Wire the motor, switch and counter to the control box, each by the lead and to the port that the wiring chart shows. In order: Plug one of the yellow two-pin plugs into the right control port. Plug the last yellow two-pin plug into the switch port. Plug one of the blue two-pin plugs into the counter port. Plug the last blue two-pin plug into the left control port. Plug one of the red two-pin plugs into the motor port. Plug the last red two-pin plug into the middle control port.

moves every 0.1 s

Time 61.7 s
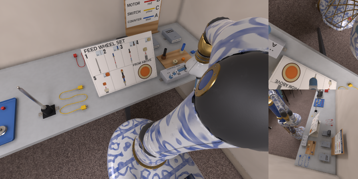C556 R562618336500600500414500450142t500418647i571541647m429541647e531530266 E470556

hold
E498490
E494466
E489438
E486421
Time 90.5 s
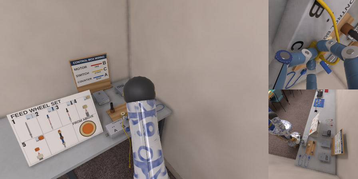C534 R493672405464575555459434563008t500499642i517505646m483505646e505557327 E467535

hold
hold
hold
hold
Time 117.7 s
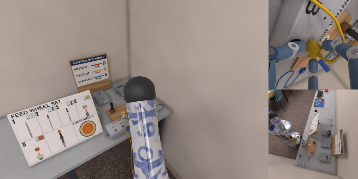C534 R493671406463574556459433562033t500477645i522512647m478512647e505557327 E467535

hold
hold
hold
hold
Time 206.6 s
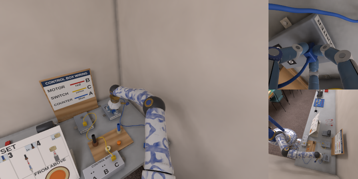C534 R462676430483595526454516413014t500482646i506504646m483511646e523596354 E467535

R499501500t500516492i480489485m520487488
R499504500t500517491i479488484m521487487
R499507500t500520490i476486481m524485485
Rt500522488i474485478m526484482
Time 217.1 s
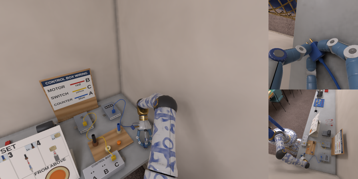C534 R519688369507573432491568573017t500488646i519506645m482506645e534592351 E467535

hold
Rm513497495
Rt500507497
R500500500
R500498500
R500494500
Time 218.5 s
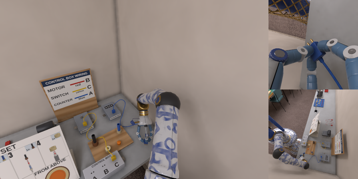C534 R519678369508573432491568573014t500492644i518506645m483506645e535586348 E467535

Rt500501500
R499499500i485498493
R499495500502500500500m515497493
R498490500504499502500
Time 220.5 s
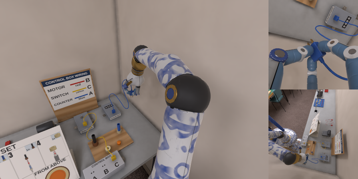C534 R498608401482596523457472586015t500492644i518507645m483507645e532546309 E467535

R484457528520495503500m516498493
R484458528520495503500e499497495
R484457528520495503500
R485458528519496503500
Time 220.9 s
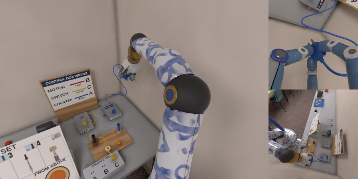C534 R491589414476585547453448571014t500492644i518507645m483507645e530545307 E467535

R485462525517496502500
R487469522515497501500
R491478516511498501500
R495487509507499501500
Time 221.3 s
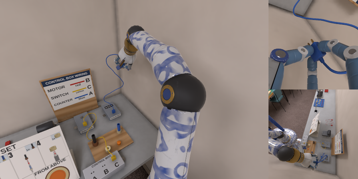C534 R486577422473575561451435558014t500492644i518507645m483507645e529545309 E467535

R498494504
R499498501502500500500
hold
hold
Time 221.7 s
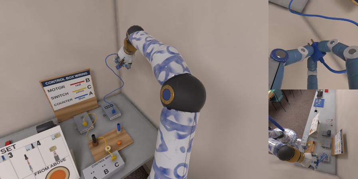C534 R485576423473573562451434556014t500492644i518507645m483507645e529545308 E467535

hold
hold
B493501500
Ri484498493 B481504500
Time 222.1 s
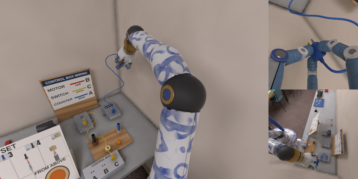C535 R485577423473573562451434556014t500492644i518507645m483507645e529545308 E467535

B467508501
B456510501
B448512501
B442513501
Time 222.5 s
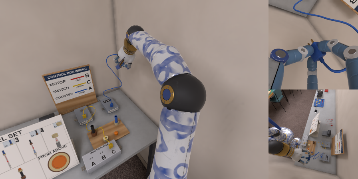C534 R485576423473573562451434556014t500492644i518507645m483507645e527545311 E467535

B440514501
B441514501
B447512500
R500500501 B455510500
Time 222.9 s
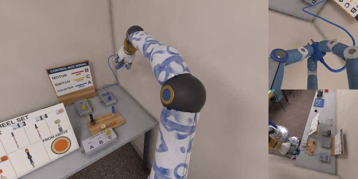C534 R485576423472573563451433556014t500492644i518507645m483507645e528545311 E467535

B466508501
B479505501
hold
hold
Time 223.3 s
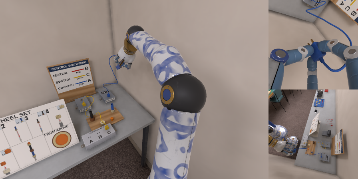C534 R486576423472573562451433556014t500492644i518507645m483507645e529545308 E467535

hold
hold
hold
hold
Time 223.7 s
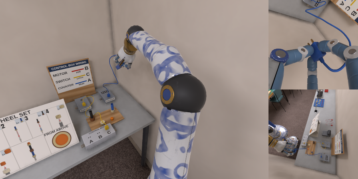C534 R486576423473573562451434556014t500492644i518507645m483507645e529545308 E467535

hold
hold
R495500497500501500500
R489500492500503500500
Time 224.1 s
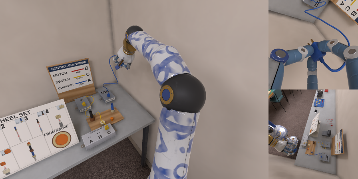C534 R484577422473573563451434557014t500492644i518507645m483507645e528545308 E467535

R479501485499505500500
R470502479499508500500
R462505473499510500500
R458509469499511500500
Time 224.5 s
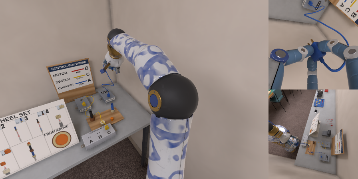C534 R471578412481574565459434563014t500492644i518507645m483507645e521541301 E467535

R461516468499512500500
R466525469499512500500
R470533470500512500500
R474538471500512500500
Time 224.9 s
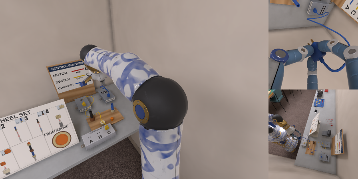C534 R457590399493574567470434569014t500492644i518507645m483507645e513539294 E467535

R477542472500511500500
R480544474500509500500
R485546478501507501500
R489547482500505501500
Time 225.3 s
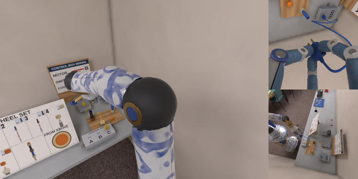C534 R450610389501573568479433572014t500492644i518507645m483507645e509540295 E467535

R493548485e495505514
R496550487500501500500e495506517
R498550488
R496550488500499500500
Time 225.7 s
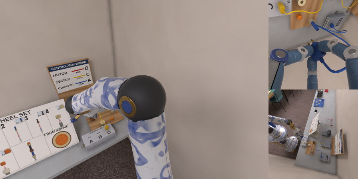C534 R448631383502573568480433572014t500492644i518507645m483507645e506542301 E467535

R495548488499497500500
R493545488499495500500
R488539489499490500500
R484535490499485500500
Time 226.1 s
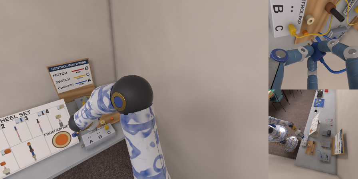C534 R444649378494574567472434570014t500492644i518507645m483507645e501546309 E467535

R481531490499481500500
R479528491500479500500e498511518
R481526491501482500500e498513521
R484526493501486501500e496514522
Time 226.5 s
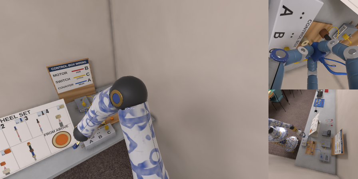C534 R435661374477574563455434560014t500492644i518507645m483507645e498551317 E467535

R489523495501491501500
R493519497
R496513498
R498508499500499500500
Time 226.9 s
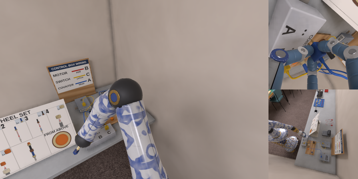C534 R432669373473574562452434558014t500492644i518507645m483507645e496557324 E467535

hold
R500501500
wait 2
R500499500
hold
R500500500
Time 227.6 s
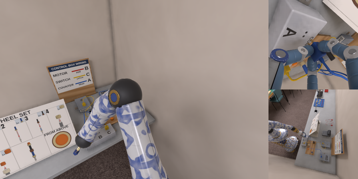C534 R432670372473574562451434557014t500492644i518507645m483507645e495558325 E467535

R500502501
R501504501
R501507501
R500507501
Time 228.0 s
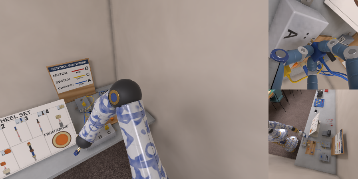C534 R432672373473574562451434557014t500492644i518507645m483507645e495559326 E467535

R500505501
R500503501
R501504500
R500505500
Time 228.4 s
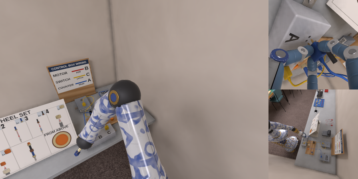C534 R432674373473574562451434557014t500492644i518507645m483507645e495560328 E467535

R500505500
R500504500
R500504500
R500504500
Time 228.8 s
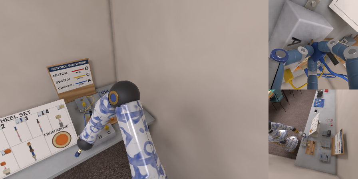C534 R432675373473574562451434557015t500492644i518507645m483508645e494562329 E467535

hold
hold
hold
hold
Rt500505497i475493486m524491486
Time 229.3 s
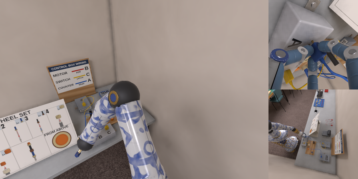C534 R432676373473573562452434557015t500492644i518508645m483508645e494562329 E467535

Rt500512493i469489479m531487478
R500502501i468488478
R500503501t500510494m531488478
R500505501t500509495i468489478
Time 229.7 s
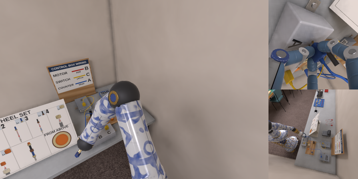C534 R432676373472573562451434557012t500494643i518507644m484507644e494562330 E467535

R500507502500500500500i468489479
R500509502i469490479
R500511502500500500500
R500511502t500507496m530488479
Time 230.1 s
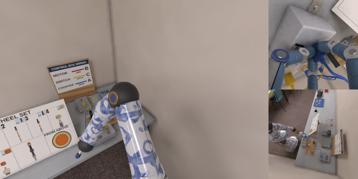C534 R432678373472573562452433556012t500495642i517508644m484508644e493564332 E467535

Rm530489480
Rt500513490i473487483m526486483
Rt500513491
R500505502
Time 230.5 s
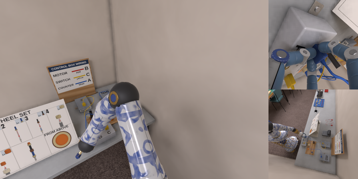C534 R432678373472573562452433556011t500497641i517509644m483507644e493565332 E467535

R500501502t500511493i474485483m528488483
R500498501
R500496501m528489483
R500496501
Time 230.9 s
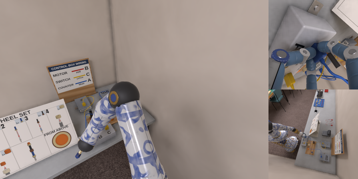C534 R432678373472574562451434557010t500496641i517507644m483505645e494564331 E467535

R500496501i473487483m528491482
hold
hold
R500499500m529493482
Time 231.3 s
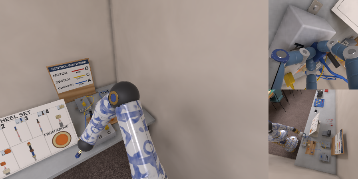C534 R432677373472574562451434557010t500496642i517506645m484505645e494563330 E467535

R500500500t500509494i479491487m523494487
Rt500503499i492497497m508498497
R500500501t500499500i501500500m499500500
Rt500498500i501500500
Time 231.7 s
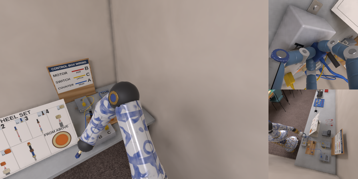C534 R432677373472573562451434557013t500495642i519507645m482505645e494564331 E467535

Rt500497500i501501499m499501499
Rt500497500i501501499m499501499
Rt500491502i504504500m495504500
Rt500484503i506506501m494507501
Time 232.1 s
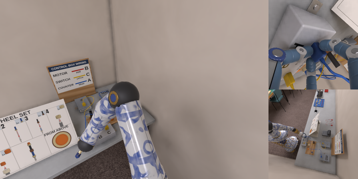C534 R432678373472573562451433557021t500489642i522509645m479507645e494564331 E467535

Rt500485504i506506502m496506502
Rt500485504i502504501m499504501
Rt500484506i499501501m501501501
Rt500482506i497499500m501501500
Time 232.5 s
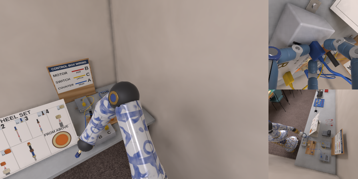C534 R432677373472573562452433557030t500485642i525514646m477512646e494563331 E467535

Rt500480506
Rt500479506i498499500
Rt500477507
R501504498t500472506i502502500m498502500
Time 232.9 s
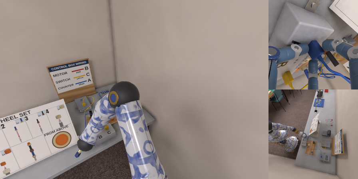C534 R431676373472573563452433557030t500483643i523513646m477513646e494563331 E467535

R502502497t500468506i504503500m496502500
R503499495t500466505
R504493491t500466505
R505485488t500469504
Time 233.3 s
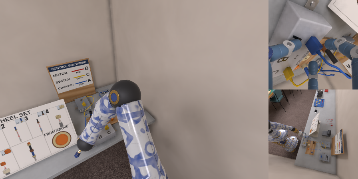C534 R432673371472573562452433557047t500466646i526515646m474515646e495561328 E467535

R507474485t500474503
R509464484
R509455484t500509500
R509451484499499499500t500521499
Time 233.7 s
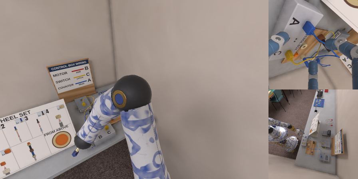C534 R436657364472573562451434556057t500451649i527516646m474515646e500549313 E467535

R506454485497495496500t500522498
R501460485496491493500t500514498
R493468486494487490500
R488476486493483488500
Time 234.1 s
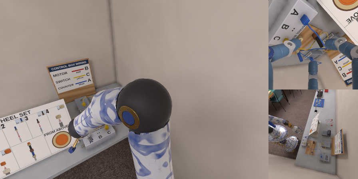C534 R436642358473580554436443552045t500469647i527516646m473515646e506540294 E467535

R484481486492479488500
R483483484491477488500
R482483484490476489500
R482483484490475490500
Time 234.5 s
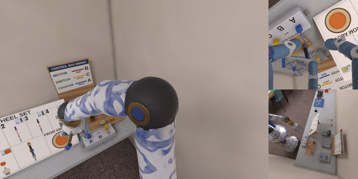C534 R429634352472590534414461533045t500469646i527516646m473515646e509540295 E467535

R484484486491477492500
R487486488492480494500e507510527
R490490491494485496500
R494494495496490498500
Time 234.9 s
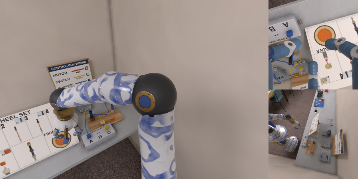C534 R424629347473594519405470512045t500469646i527516646m473515646e512543305 E467535

R497497497498495499500
hold
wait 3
R500500499
hold
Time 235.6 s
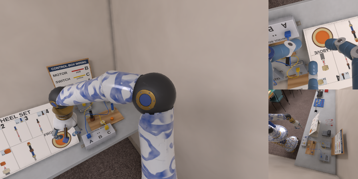C534 R424629346473595517405471510045t500469646i527516646m473515646e512544307 E467535

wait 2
R500499500
R500493500e500492501
R500484500e500483501
R500477500e500478500
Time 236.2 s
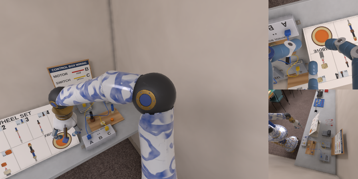C534 R424629346473595517405471510045t500469646i527516646m473515646e512544307 E467535

R500473500e501478498
R500475500e501478498
R500478500e500479500
R500480500e500479500
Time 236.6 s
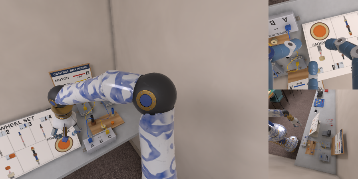C534 R423627346473595517405471510045t500469646i527516646m473515646e512543306 E467535

R500483500e500480501
R500490500e499485503
hold
hold
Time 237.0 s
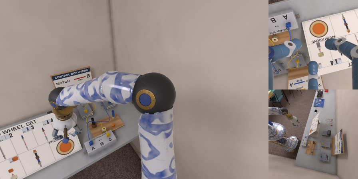C534 R423629346473595517405471510045t500469646i527516646m473515646e512544307 E467535

hold
hold
hold
B500502500
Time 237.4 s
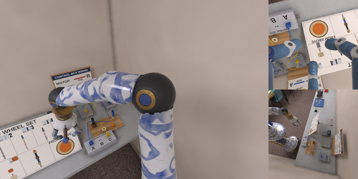C534 R423629346473595517405471510045t500469646i527516646m473515646e512544307 E467535

B502507500
B506514500
B509521500
B511527500
